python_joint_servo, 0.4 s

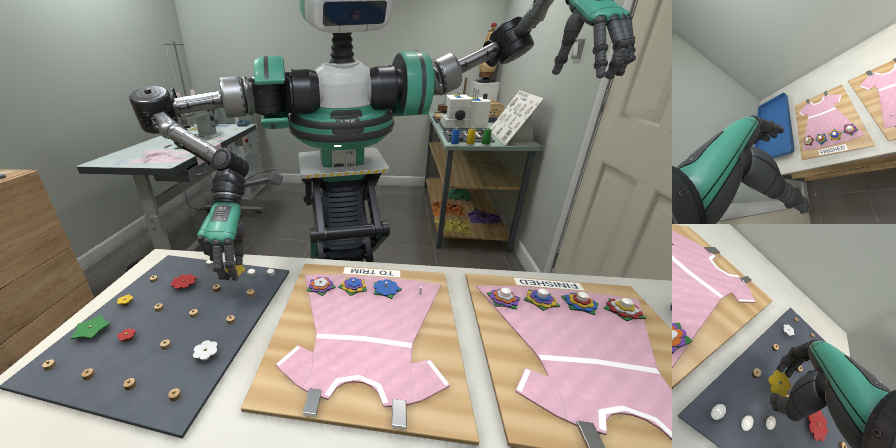R joints 87 81 -100 126 -142 60 -104, 465 -302 866, 3 0 -100, 97 -23 3, 33, tips 15 23 124, 24 71 126, 6 71 125, -10 41 57, -22 41 51. L joints 17 110 19 103 105 -77 20, 446 396 1221, 0 0 -100, -100 0 0, 96, tips 15 12 123, 21 -106 124, 4 -106 125, -13 -107 122, -28 -104 102. Torso joints 248. Base. Camera 1083 -152 1264, -89 10 -45, 13 99 -3
right.servo_j([1.514, 1.407, -1.741, 2.198, -2.481, 1.039, -1.815])
right.gripper.move(0.033)
right.move_thumb(0.015, 0.023, 0.124)
right.move_index(0.024, 0.071, 0.126)
right.move_middle(0.006, 0.071, 0.125)
right.move_ring(-0.010, 0.041, 0.057)
right.move_little(-0.022, 0.041, 0.051)
left.servo_j([0.296, 1.919, 0.337, 1.805, 1.841, -1.349, 0.341])
left.gripper.move(0.096)
left.move_thumb(0.015, 0.012, 0.123)
left.move_index(0.021, -0.106, 0.124)
left.move_middle(0.004, -0.106, 0.125)
left.move_ring(-0.013, -0.107, 0.122)
left.move_little(-0.028, -0.104, 0.102)
torso.move(0.248)
base.move(0.000, 0.000, 0.000)

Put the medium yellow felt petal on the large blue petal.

right.servo_j([1.557, 1.022, -1.778, 2.144, -2.506, 1.323, -1.499])
right.gripper.move(0.018)
right.move_thumb(0.016, 0.033, 0.122)
right.move_index(0.023, 0.064, 0.124)
right.move_middle(0.006, 0.065, 0.123)
right.move_ring(-0.011, 0.042, 0.056)
right.move_little(-0.021, 0.041, 0.052)
left.servo_j([0.297, 1.917, 0.336, 1.806, 1.840, -1.349, 0.341])
